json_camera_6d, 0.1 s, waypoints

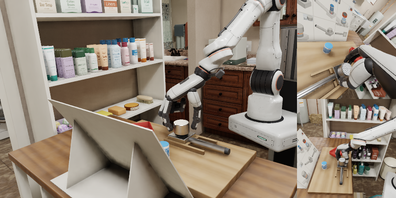R 125 97 903, 6 96 26, -100 4 8, 66, tips 22 23 177, 33 110 178, 9 110 178, -14 57 94, -30 55 84. Base. Camera 446, -6 -96 -28
{"arm": {"position": [0.125, 0.097, 0.903], "rotation": [-0.070, 0.265, -0.962, -0.996, 0.042, 0.084], "gripper": 0.066, "thumb": [0.022, 0.023, 0.177], "index": [0.033, 0.110, 0.178], "middle": [0.009, 0.110, 0.178], "ring": [-0.014, 0.057, 0.094], "little": [-0.030, 0.055, 0.084]}, "base": [0.000, 0.000, 0.000]}

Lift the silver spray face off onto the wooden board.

{"arm": {"position": [0.125, 0.098, 0.903], "rotation": [-0.225, 0.273, -0.935, -0.973, -0.002, 0.233], "gripper": 0.067, "thumb": [0.021, 0.023, 0.177], "index": [0.033, 0.111, 0.179], "middle": [0.009, 0.110, 0.178], "ring": [-0.014, 0.057, 0.094], "little": [-0.030, 0.056, 0.084]}, "base": [0.000, 0.000, 0.000]}
